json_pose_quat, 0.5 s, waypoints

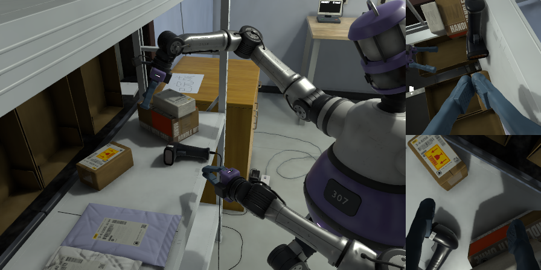R 537 -565 201, 46 -10 -88, -45 -88 -14, 100. L 494 -246 77, 9 -98 -17, -1 17 -99, 0. Camera 910 374 676, -46 -71 -53, -84 54 -1
{"right": {"position": [0.537, -0.565, 0.201], "rotation": [0.010, -0.939, 0.243, -0.245], "gripper": 0.100}, "left": {"position": [0.494, -0.246, 0.077], "rotation": [0.029, -0.033, 0.764, -0.644], "gripper": 0.000}}

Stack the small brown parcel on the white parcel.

{"right": {"position": [0.637, -0.537, 0.165], "rotation": [0.058, -0.941, -0.031, -0.333]}, "left": {"position": [0.494, -0.246, 0.078]}}
